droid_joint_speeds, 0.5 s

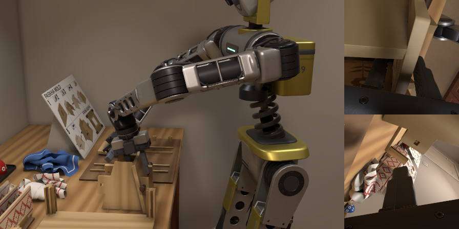R joints 53 45 -104 65 24 48 77, 491 -159 831, 39 90 -20, -63 42 65, 0. L joints 82 7 -112 74 101 -75 141, 400 18 848, -26 7 -96, -93 24 27, 34. Torso joints 468. Base. Camera 524 1278 1388, -17 -95 -27, -98 17 0

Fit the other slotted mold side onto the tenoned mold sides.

[-0.01, 0.04, 0.02, 0.07, 0.02, -0.09, -0.03, 0.86, 0.21, 0.02, 0.10, 0.04, 0.15, -0.18, -0.02, 0.69, 0.001, 0.000, 0.000, 0.000]
